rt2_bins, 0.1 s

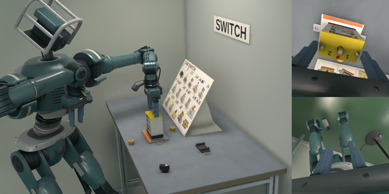R 276 -120 1023, -17 -1 -99, 0 -100 1, 33. L 361 280 932, 0 0 -100, -77 64 0, 90. Base. Camera 1269 -998 1586, -56 75 -35, 82 57 -7

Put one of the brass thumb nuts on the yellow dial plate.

0 128 128 128 128 128 128 178 131 133 136 127 129 128 129 128 128 128
